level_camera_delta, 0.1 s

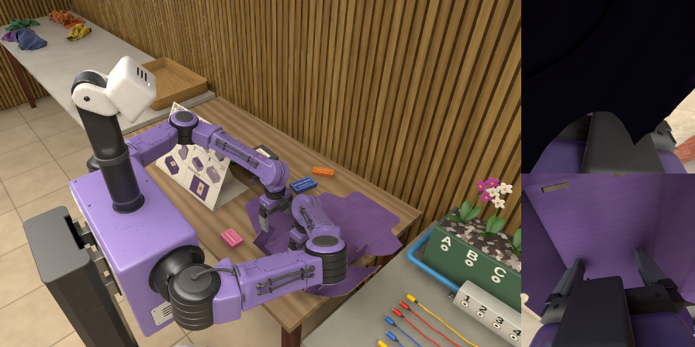R 115 1029 841, 0 100 0, 77 0 64, 93. L 24 937 907, 3 100 3, -76 4 -65, 94. Base. Camera 1043, -2 63 78, 100 3 0

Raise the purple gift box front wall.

R500508499500500500501 L521518519502500498500 B500500500
